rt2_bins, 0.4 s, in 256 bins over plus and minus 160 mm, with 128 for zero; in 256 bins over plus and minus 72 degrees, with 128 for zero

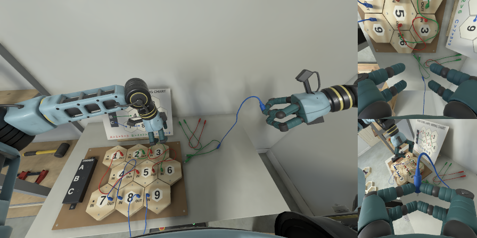R 357 -281 401, 23 75 -62, 81 -51 -31, 5, tips 19 -10 108, 19 11 108, -19 5 107, -19 -5 107. L 420 36 253, 0 -21 -98, 100 0 0, 40, tips 19 28 112, 19 -28 112, -19 -28 112, -19 28 112. Base. Head -5 48. Camera 132 -9 671, 67 -6 -74, -9 -100 0

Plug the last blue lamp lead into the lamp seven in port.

0 138 112 197 133 71 151 255 128 128 128 128 128 128 128 128 128 128 128 128 128 128 128 128 128 128 164 128 128 128 128 128 128 128 128 128 128 128 128 128 128 128 128 128
